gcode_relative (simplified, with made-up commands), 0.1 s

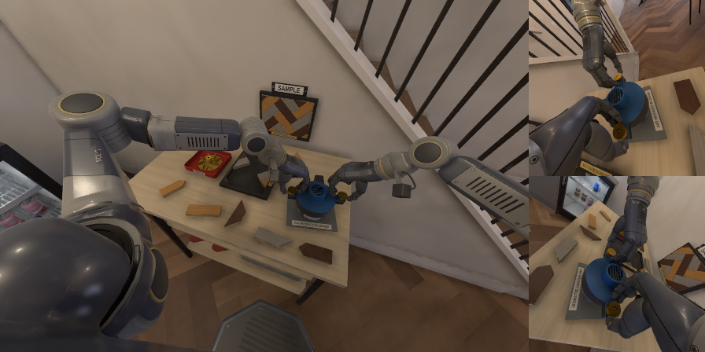R 501 -86 115, 0 0 -100, 23 97 0, 31, tips 15 23 125, 23 70 126, 6 70 126, -10 40 66, -22 40 58. L 468 65 115, -1 1 -100, -54 84 1, 32, tips 15 -23 125, 24 -70 126, 6 -70 125, -10 -39 64, -21 -39 59. Base. Head 20 47. Camera 108 27 555, 64 23 -73, 34 -94 0

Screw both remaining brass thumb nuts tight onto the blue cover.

T1 G91 G1 X0.4 Y0.0 Z0.3 A-0.2 B0.0 C7.6 S30.9
T2 G91 G1 X0.1 Y-0.4 Z0.2 A0.1 B0.0 C7.6 S30.9
